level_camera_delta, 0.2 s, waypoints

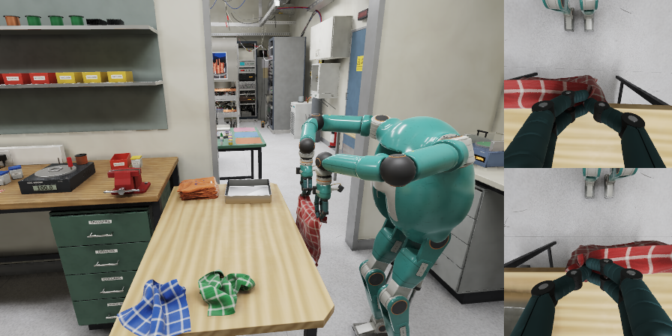R 244 560 1269, 0 100 0, 15 0 -99, 0, tips 0 -4 141, 12 5 144, -12 5 144. L 273 563 1043, 0 100 1, 8 0 -100, 0, tips 0 3 141, 12 -7 144, -12 -6 144. Base. Camera 668, -1 32 95, 100 2 0

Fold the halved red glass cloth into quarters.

R491501499t500521487i500482491m500481490 L491501499t500481489i500519491m500517491 B500500500
